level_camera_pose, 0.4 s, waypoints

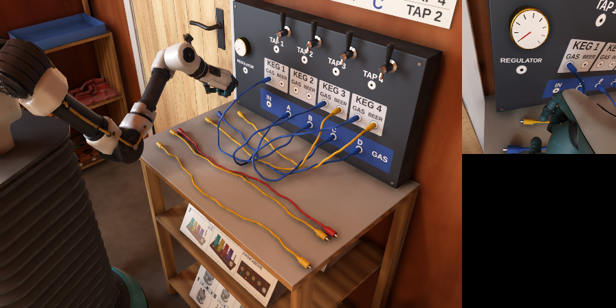R -59 646 1254, 1 92 40, 100 -3 5, 14, tips 17 27 107, 17 68 108, 6 44 74, -10 41 66, -22 40 60. Base. Camera 754, -2 58 81, 100 4 0
R485661563501592540600497505014t500500500i500500500m500500500r500500500l500500500 B500500500

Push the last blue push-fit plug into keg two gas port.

R486677564488594532594500535014t499499500i500499500
